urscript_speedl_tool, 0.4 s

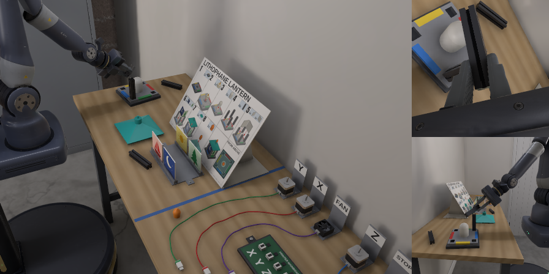R -292 694 1371, 52 61 59, 71 -70 9, 19. Base. Camera 850, 3 59 80, 100 -5 0

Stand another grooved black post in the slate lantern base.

speedl(in_tool([0.052, -0.011, 0.003, 0.23, -0.02, -0.97]), a=5)
rq_move(233)
set_base([0.000, 0.000, 0.000])
